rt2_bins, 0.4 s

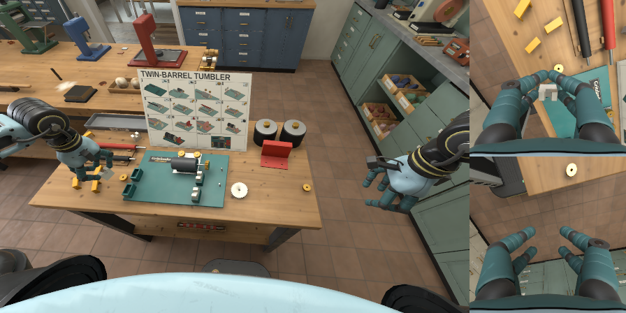R 326 -341 175, 0 0 -100, 98 -21 0, 35, tips 19 -26 131, 19 26 131, -19 26 131, -19 -26 131. L 372 457 126, 5 14 -99, 94 -34 0, 0, tips 18 7 130, 19 -6 130, -19 -22 131, -19 23 131. Base. Camera 125 6 583, 58 4 -81, 8 -100 0

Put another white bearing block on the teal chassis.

0 128 128 128 128 128 128 175 128 128 128 128 128 128 128 128 128 128 128 128 115 82 113 131 129 179 255 128 128 128 128 128 128 128 128 128 128 128 128 128 128 128
